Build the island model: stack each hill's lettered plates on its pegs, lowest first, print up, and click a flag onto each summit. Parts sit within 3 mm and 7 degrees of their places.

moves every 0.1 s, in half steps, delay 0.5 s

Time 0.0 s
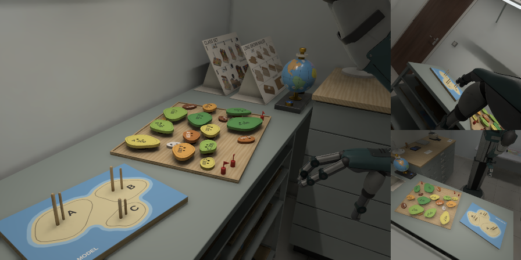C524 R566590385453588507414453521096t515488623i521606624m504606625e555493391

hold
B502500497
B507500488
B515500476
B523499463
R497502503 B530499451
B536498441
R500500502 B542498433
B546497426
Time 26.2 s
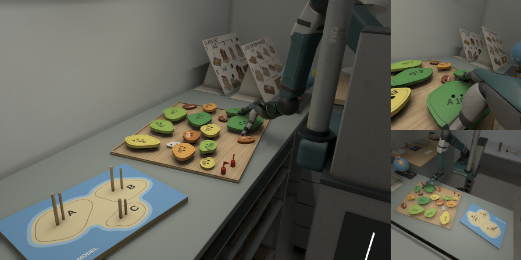C524 R548627560440579514502484599096t516472614i521612621m504613621e594506507

hold
Rt500502501m500499501
Rt500502501i500499501
Rt500503501i500498501m500498501
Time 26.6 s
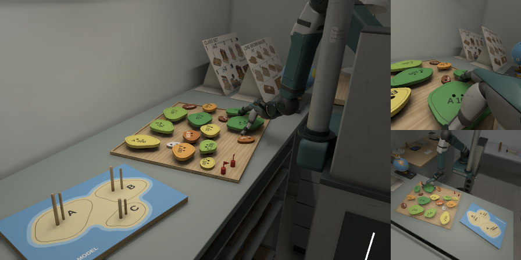C524 R548627560440579514502484599096t516479617i521613619m504616618e594506507

Rt500501502i500499502m500497503
Ri500499502m500497503
Rt500497499i500499501m500501500
Rt500503501i500499500m500500499
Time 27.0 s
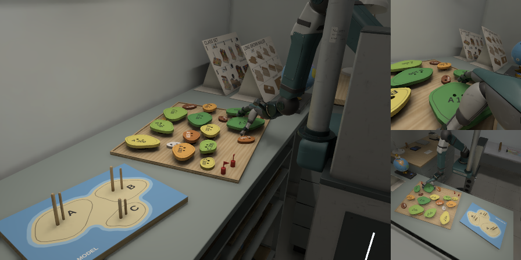C524 R548627560440579514502484599096t516482619i521612620m504615620e594506507

Rt499508502i500497500m500498499
Rt499511503i500495501m500496500
Rt499509502
Rt499508502i499494502m500494502
Rt499506502
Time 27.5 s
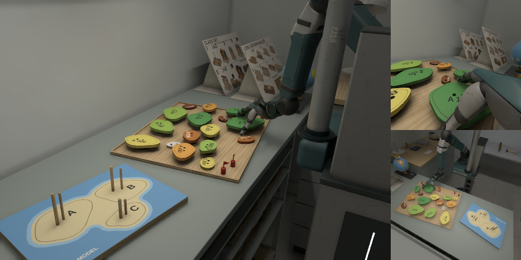C524 R548627560440579514502484599096t516481620i521611622m504614622e594506507

hold
R500494500m501493502
R498472500
R493450497500498500500t499506502m501491502
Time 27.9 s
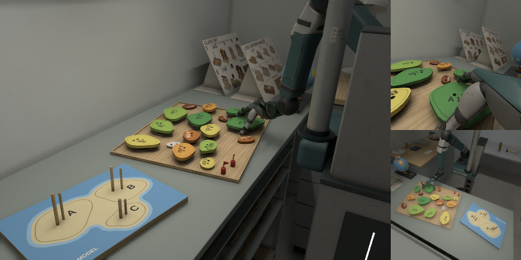C524 R548627560440579514502484599096t516486621i522609621m504614621e594506507

R477440489500494500500
R452448480500490500500
R421462467500482500500
R395470456500478500500
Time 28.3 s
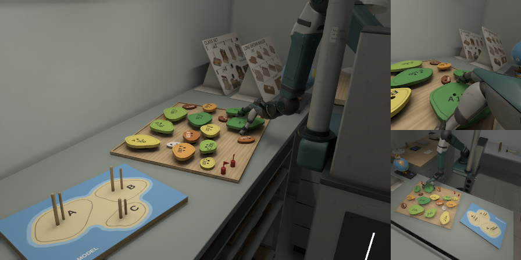C524 R548627560440579514502484599096t516487621i521607622m503614621e594506507

R381472447500474500500
R378472442500474500500
R380472433500474502500
R382474427500474502500
